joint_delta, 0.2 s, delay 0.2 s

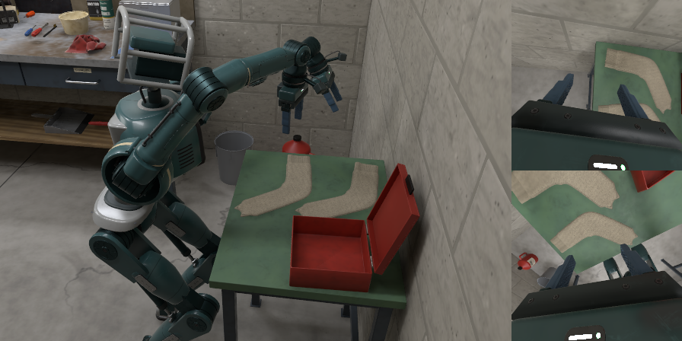R joints 143 -5 -120 67 -28 88 -110, 420 60 1084, 1 1 -100, -25 -97 -1, 83. L joints 85 60 -53 98 77 -94 29, 538 334 1024, 52 -8 -85, -8 -100 4, 81. Torso joints 264. Base. Camera 545 -1124 1743, -16 80 -57, 98 20 0

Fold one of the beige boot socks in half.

R495536445600490398664476 L507417466399475488485479 B500500500
